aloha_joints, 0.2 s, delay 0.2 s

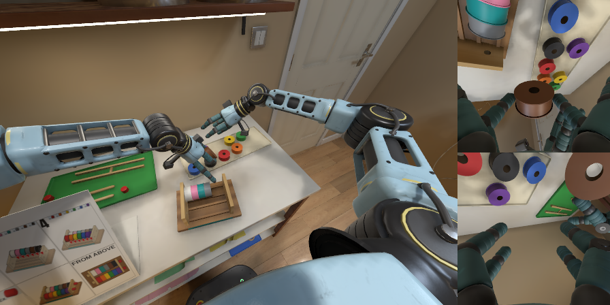R joints 86 59 -89 90 -60 48 83, 588 -174 976, 34 67 -66, -52 72 46, 67, tips 18 -41 131, 19 42 132, -19 41 131, -19 -41 131. L joints 108 13 -112 94 -85 43 92, 490 -105 945, 25 -44 -86, 96 21 17, 112, tips 19 92 116, 19 -95 112, -19 -34 131, -19 35 131. Torso joints 662. Base. Camera 126 -34 1362, 61 -28 -74, -41 -91 0
[1.878, 0.220, -1.949, 1.646, -1.480, 0.742, 1.602, 1.00, 0.019, 0.092, 0.116, 0.019, -0.095, 0.112, -0.019, -0.034, 0.131, -0.019, 0.035, 0.131, 1.494, 1.025, -1.554, 1.575, -1.049, 0.831, 1.446, 0.60, 0.018, -0.041, 0.131, 0.019, 0.042, 0.132, -0.019, 0.041, 0.131, -0.019, -0.041, 0.131, 0.662, 0.000, 0.000, 0.000]

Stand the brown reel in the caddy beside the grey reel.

[1.926, 0.034, -1.951, 1.592, -1.363, 1.058, 1.401, 1.00, 0.019, 0.092, 0.116, 0.019, -0.095, 0.112, -0.019, -0.028, 0.131, -0.019, 0.030, 0.131, 1.381, 0.839, -1.564, 1.412, -1.159, 0.888, 0.872, 0.60, 0.018, -0.041, 0.131, 0.019, 0.041, 0.132, -0.019, 0.041, 0.131, -0.019, -0.041, 0.131, 0.662, 0.000, 0.000, 0.000]
